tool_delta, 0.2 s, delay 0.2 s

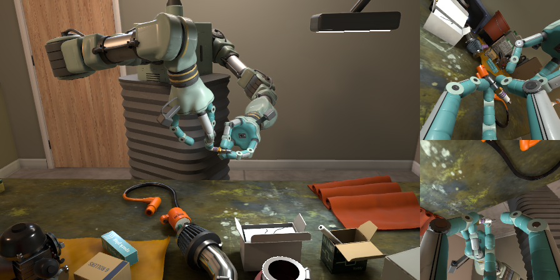R -23 224 682, 19 92 34, -48 -21 85, 41, tips 0 -29 147, 25 14 146, -24 14 147. L 33 267 695, -48 17 -86, -22 -97 -7, 7, tips 0 19 146, 7 -5 142, -5 -5 144. Camera 1240, -1 32 95, 100 2 0

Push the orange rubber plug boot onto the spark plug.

R577509495519533472504t500499500i502501500m498501500 L500500500500500500493t500479489i491509494m513517487
